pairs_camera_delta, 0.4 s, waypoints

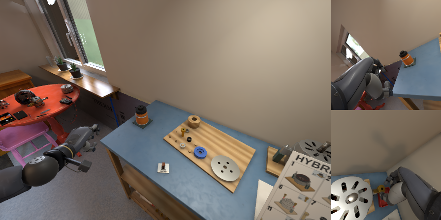R 699 170 469, 0 80 60, 97 -14 19, 13, tips 15 27 124, 16 66 125, 7 44 71, -10 41 62, -21 40 55. L -292 124 563, 6 31 95, -9 95 -31, 16, tips 17 -25 106, 17 -68 108, 6 -44 74, -10 -40 66, -22 -39 60. Base. Camera 616, 0 -80 -60

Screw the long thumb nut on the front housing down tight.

R: position x=+1 y=+0 z=+2 rotation rx=+0.3 ry=-34.9 rz=-26.2 grip=+5 thumb thumb_x=+0 thumb_y=-4 thumb_z=+1 index index_x=+0 index_y=+3 index_z=+0 middle middle_x=+0 middle_y=+0 middle_z=+3 ring ring_x=+0 ring_y=+0 ring_z=+3 little little_x=+0 little_y=+0 little_z=+2 | L: position x=+1 y=+0 z=+1 rotation rx=-0.1 ry=+0.0 rz=+0.0 grip=+1 thumb thumb_x=+0 thumb_y=+0 thumb_z=+1 middle middle_x=+0 middle_y=+0 middle_z=-1 ring ring_x=+0 ring_y=+0 ring_z=+0 little little_x=+0 little_y=+0 little_z=+0 | base forward=+0 left=+0 turn_left=+0.0
